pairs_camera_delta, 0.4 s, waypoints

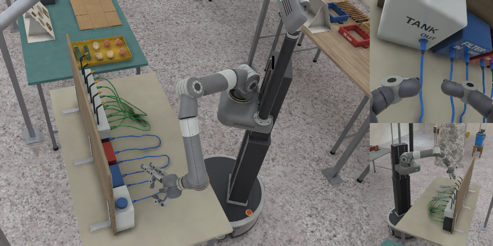R -153 326 1745, -76 30 57, -27 -95 15, 26, tips 0 -26 158, 30 125 157, 0 23 160, -30 125 157. Base. Camera 2454, 9 -68 -73

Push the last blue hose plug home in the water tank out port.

position x=+60 y=-56 z=-23 rotation rx=-9.7 ry=+7.5 rz=-4.5 grip=+1 thumb thumb_x=+0 thumb_y=+0 thumb_z=+0 index index_x=+0 index_y=-1 index_z=+1 middle middle_x=+0 middle_y=+0 middle_z=+0 ring ring_x=+0 ring_y=+0 ring_z=+0 | base forward=+0 left=+0 turn_left=+0.0
